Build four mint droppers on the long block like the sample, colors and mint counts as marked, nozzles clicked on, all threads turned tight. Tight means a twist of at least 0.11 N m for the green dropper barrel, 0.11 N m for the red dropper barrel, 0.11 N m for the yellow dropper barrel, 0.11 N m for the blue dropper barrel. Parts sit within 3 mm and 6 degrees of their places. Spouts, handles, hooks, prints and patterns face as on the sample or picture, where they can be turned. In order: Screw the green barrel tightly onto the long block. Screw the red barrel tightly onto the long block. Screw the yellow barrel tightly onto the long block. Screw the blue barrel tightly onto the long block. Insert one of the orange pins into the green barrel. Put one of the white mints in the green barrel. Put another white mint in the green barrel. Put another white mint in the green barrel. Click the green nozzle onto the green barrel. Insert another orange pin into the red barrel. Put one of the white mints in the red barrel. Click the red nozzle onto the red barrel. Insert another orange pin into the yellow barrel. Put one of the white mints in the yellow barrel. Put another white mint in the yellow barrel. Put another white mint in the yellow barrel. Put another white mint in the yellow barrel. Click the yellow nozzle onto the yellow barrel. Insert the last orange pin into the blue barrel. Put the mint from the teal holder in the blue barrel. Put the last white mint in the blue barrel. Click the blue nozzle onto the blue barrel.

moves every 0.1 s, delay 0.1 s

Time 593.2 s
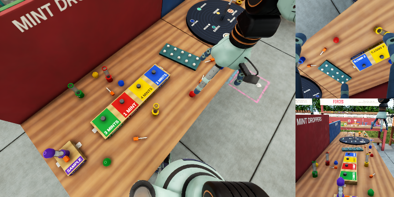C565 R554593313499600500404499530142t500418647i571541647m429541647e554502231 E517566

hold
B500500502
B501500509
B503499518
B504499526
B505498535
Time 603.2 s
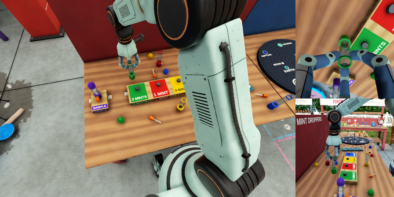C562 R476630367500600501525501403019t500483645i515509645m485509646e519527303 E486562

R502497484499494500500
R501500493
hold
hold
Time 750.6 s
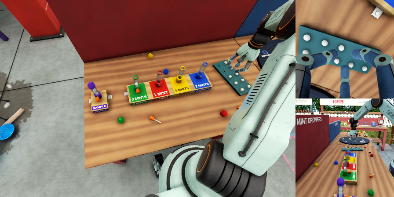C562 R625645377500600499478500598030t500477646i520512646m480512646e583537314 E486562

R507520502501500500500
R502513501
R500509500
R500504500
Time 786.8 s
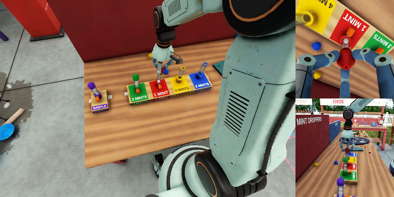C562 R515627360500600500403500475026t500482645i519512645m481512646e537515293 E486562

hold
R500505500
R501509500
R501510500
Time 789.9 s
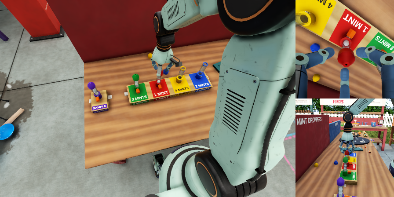C562 R516630360500600500403500475047t500469646i528517646m472516646e537516295 E486562

R521471493501523500500t500504500m504498500
R539481487500534499500t500502500i496497500m503498500
R554495482500541499500t500507498i492495497m508495497
R560506480501544499500t500501500i497498500m502499500
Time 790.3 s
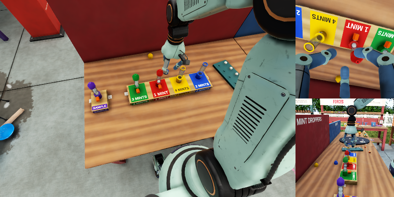C562 R528621356501600501401501515036t500475647i523513647m478513647e542511286 E486562

R561511479501545499500t500506498i493496497m508495497
R560515479501545499500t500498501i501501501m498501501
R560518480501545498500i502501501
R560520480501545498500
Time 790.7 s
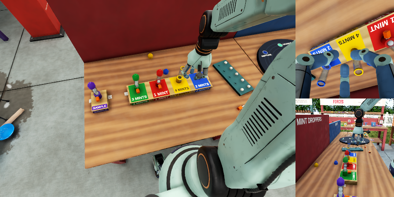C562 R555626347502600501433500574027t500478646i519511645m482510645e548508280 E486562

R558520480502544499500
R558521480502545499500
R558522481502545498500
R559524481502545498500
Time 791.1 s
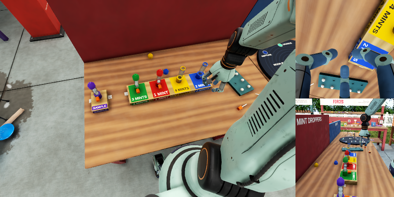C562 R581634339503600502494498600032t500476647i521512646m479512646e555509282 E486562

R559525480503545499500
R558525480503545499500
R557525481503544499500
R552523483503540499500
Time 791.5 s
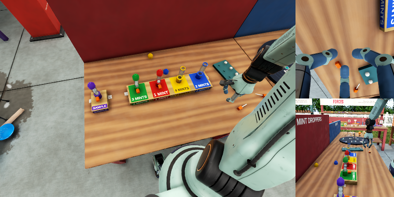C562 R606645330505600503558495581032t500476647i521512646m479512646e566513288 E486562

R545521485502535499500
R532515490502525499500
R519509495501514499500
R508504498500506499500
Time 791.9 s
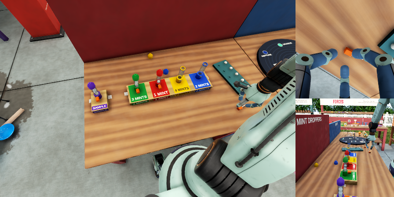C562 R623652325506600504588493547032t500476647i521512646m479512646e579518292 E486562

hold
R500500500
hold
R500500500500498500500
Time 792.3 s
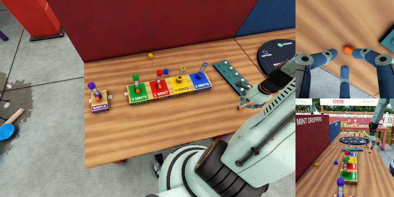C562 R624653325507600503589492544032t500476647i521512646m479512646e581519292 E486562

R501500499500492500500
R502500498500483501500
R503500497500470501500
R503500497500459501500
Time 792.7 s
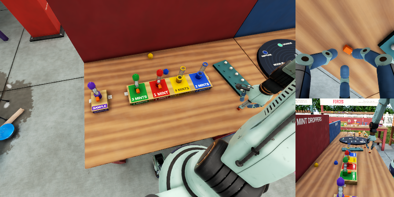C562 R625653324506600504579493561032t500476647i521512646m479512646e581519292 E486562

R503500497500455500500
R504500497501455500500
R503500497501465500500
R502500498500476500500
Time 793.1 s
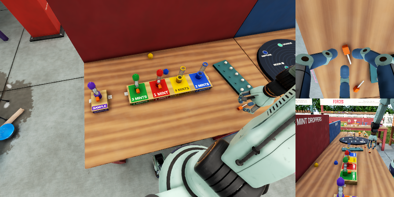C562 R626653323502600508526492596032t500476647i521512646m479512646e584519290 E486562

R501500499500488500500
hold
hold
R501501502500507500500
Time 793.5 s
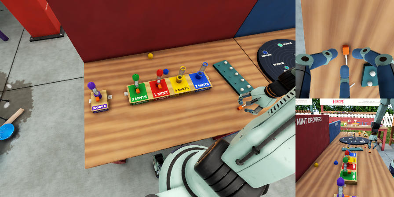C562 R626653322500600508511492599032t500476647i521512646m479512646e584519290 E486562

R502502504499517500500
R502507505499530500500
R502512505499540499500
R502515504500545499500
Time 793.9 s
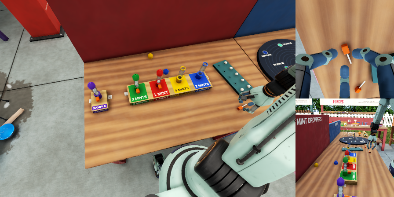C562 R627655324503600506544493590032t500476647i521512646m479512646e585520292 E486562

R501515503501544499500
R501516501500535499500
R501516501500523499500
R501515501501511500500
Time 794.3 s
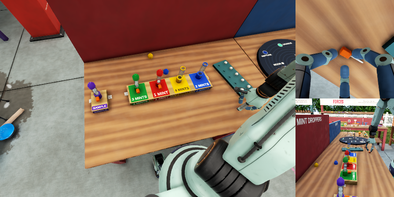C562 R628662325507600503585492552032t500476647i521512646m479512646e587524296 E486562

R501513500t500505500i496497500m505497500
R501508500i492495500m508495500
R500503500t500505500i496498500m504498500
Rt500505500i496498500m504498500
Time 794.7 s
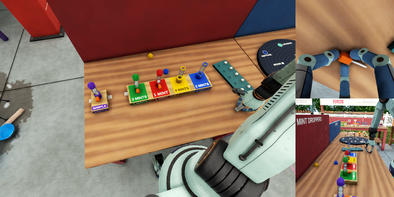C562 R628667325507600504588492547021t500480647i516509647m484509647e590528299 E486562

Rt500502499i498499499m502499499
Rt500505497i493496496m507496496
Rt500509495i488493493m512493493
Rt500510495i486492492m514492492
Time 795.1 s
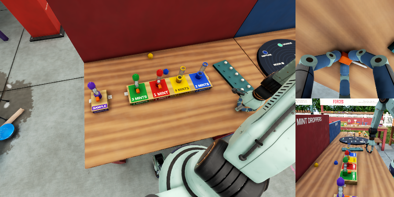C562 R628667325507600504588492547016t500484646i514508646m486508646e590528299 E486562

Ri487493493m513493493
R500499500
R498494501500499500500
R493488502500496500500
R477484505499488500500
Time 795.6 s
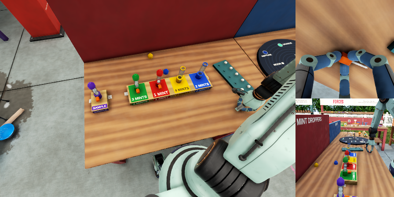C562 R628666325507600504588492547014t500484645i514507645m487507645e589527299 E486562

R459485508499479500500
R447487512499474501500
R442489513499472501500
R440491514500471501500
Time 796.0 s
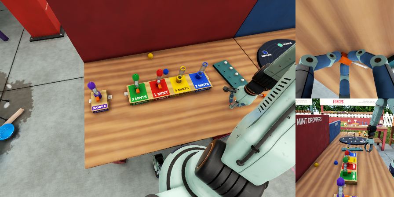C562 R612659329506600504571493570014t500484645i514507645m487507645e578521297 E486562

R439493514500471501500
R438494515500471502500
R439494516500471502500
R439495516501471501500
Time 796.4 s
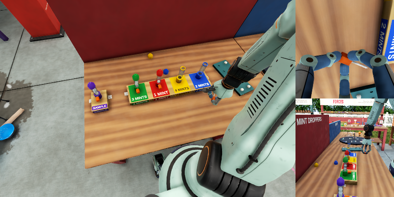C562 R585656335503600506535493593014t500484645i514507645m487507645e563516296 E486562

R439496517501471501500
R442498518501472501500
R449500518501475501500
R464502517501482501500
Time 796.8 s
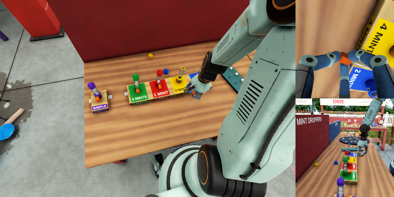C562 R559654342500600508493492599014t500484645i514507645m487507645e552515296 E486562

R481503514501490501500
R492503508
hold
hold
